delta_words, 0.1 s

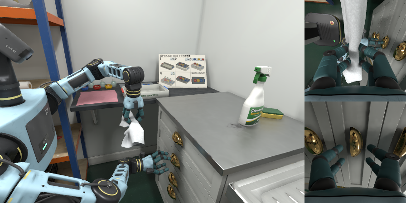R 91 596 614, 95 10 30, 10 -100 3, 54, tips 19 -35 131, 19 35 131, -19 35 131, -19 -35 131. L -78 352 606, -3 100 6, 93 0 36, 3, tips 19 8 130, 19 -11 131, -19 -10 131, -19 7 131. Base. Camera 1254, 1 38 93, 100 -3 0

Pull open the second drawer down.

R right 16 up 1 away 5 tipaway 0 close 1t500500501i500500500m500500500r500500500 L right 0 close 3t500489495i500518492m500517492r500483491 B500500500
